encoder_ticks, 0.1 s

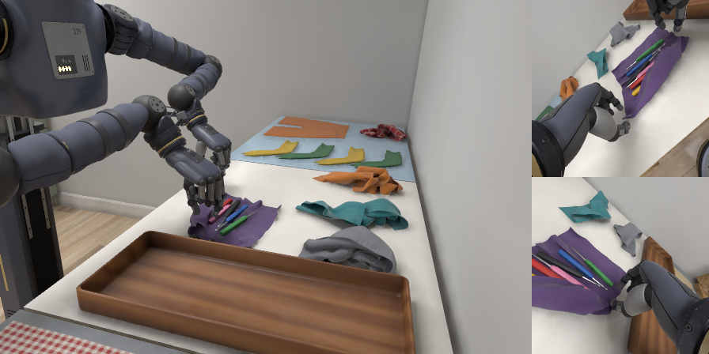R joints 49 33 -75 120 17 -91 78, 469 -71 58, 4 0 -100, 100 -1 4, 14, tips 15 26 125, 15 67 126, 6 43 74, -10 40 66, -21 39 59. L joints 54 58 -91 138 15 -71 78, 388 153 47, 4 -1 -100, -97 23 -4, 14, tips 15 -27 124, 15 -68 125, 6 -43 74, -10 -40 66, -22 -39 59. Torso joints 658. Base. Camera 781 -744 401, -25 91 -34, 96 28 4
2605,2418,1193,3419,2247,1009,2933,14,15,26,125,15,67,126,6,43,74,-10,40,66,-21,39,59,2657,2712,1015,3617,2217,1237,2930,14,15,-27,124,15,-68,125,6,-43,74,-10,-40,66,-22,-39,59,658,0,0,2048

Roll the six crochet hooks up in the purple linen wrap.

2594,2402,1170,3417,2220,993,2967,12,15,28,125,15,66,126,6,43,74,-10,40,66,-21,39,59,2644,2703,1014,3598,2200,1236,2945,10,15,-29,124,15,-67,125,6,-43,73,-10,-40,66,-21,-39,59,659,0,0,2048
